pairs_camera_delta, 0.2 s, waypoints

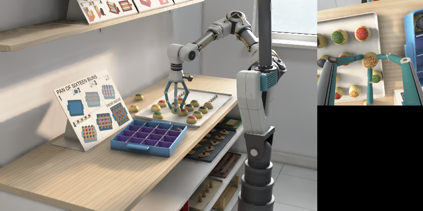R 89 13 2248, 0 94 33, -90 14 -41, 42, tips 0 -27 199, 24 14 199, -24 13 199. Base. Camera 821, 0 -95 -33

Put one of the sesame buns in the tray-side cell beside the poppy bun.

position x=-30 y=+20 z=-88 rotation rx=+0.0 ry=+0.1 rz=-0.2 grip=-15 thumb thumb_x=+0 thumb_y=+6 thumb_z=-1 index index_x=-9 index_y=-5 index_z=-2 middle middle_x=+8 middle_y=-5 middle_z=-2 | base forward=-1 left=+0 turn_left=+0.0
